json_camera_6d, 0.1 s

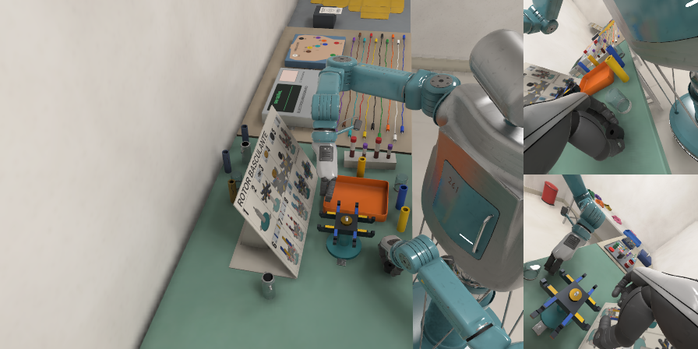R 173 47 1156, 5 75 66, -12 67 -74, 24, tips 16 19 106, 17 74 108, 6 44 73. L 342 244 1170, 6 73 68, 22 66 -72, 24, tips 15 -28 124, 24 -67 125, 7 -68 125. Base. Camera 1020, -6 -73 -68
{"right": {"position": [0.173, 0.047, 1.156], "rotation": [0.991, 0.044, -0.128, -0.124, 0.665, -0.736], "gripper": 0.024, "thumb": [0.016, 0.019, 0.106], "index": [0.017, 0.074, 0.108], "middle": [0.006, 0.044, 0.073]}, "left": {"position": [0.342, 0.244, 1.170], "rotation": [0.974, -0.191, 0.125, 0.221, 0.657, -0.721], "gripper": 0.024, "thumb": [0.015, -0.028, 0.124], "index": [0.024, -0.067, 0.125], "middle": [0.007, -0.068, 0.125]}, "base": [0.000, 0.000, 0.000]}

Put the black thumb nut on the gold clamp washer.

{"right": {"position": [0.132, 0.013, 1.151], "rotation": [0.991, 0.044, -0.128, -0.124, 0.672, -0.730], "gripper": 0.024, "thumb": [0.016, 0.019, 0.106], "index": [0.017, 0.074, 0.108], "middle": [0.006, 0.044, 0.074]}, "left": {"position": [0.344, 0.219, 1.145], "rotation": [0.965, -0.214, 0.150, 0.255, 0.650, -0.716], "gripper": 0.009, "thumb": [0.017, -0.047, 0.118], "index": [0.022, -0.057, 0.123], "middle": [0.006, -0.057, 0.121]}, "base": [0.000, 0.000, 0.000]}
